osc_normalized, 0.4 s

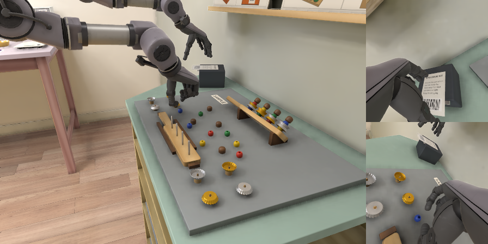R 413 -290 47, 0 0 -100, 90 43 0, 14, tips 15 25 108, 23 65 109, 5 43 74, -11 40 66, -27 37 59. L 623 -25 130, 0 0 -100, -100 0 0, 96, tips 15 12 123, 26 -105 124, 5 -106 125, -16 -106 122, -40 -102 103. Base. Camera 97 -961 351, 39 81 -45, 90 -44 -2

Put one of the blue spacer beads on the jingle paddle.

[0.044, 0.059, -0.057, 0.000, 0.002, 0.032, 0.70, 0.000, 0.000, 0.000, 0.000, 0.000, 0.000, 0.000, 0.000, 0.000, 0.000, -0.007, 0.000, 0.000, 0.000, 0.000, 0.000, 0.000, 0.000, 0.000, 0.000, 0.000, -1.00, 0.000, 0.000, 0.000, 0.000, 0.000, 0.000, 0.000, 0.000, 0.000, 0.000, 0.000, 0.000, 0.000, 0.000, 0.000, 0.000, 0.000, 0.000]
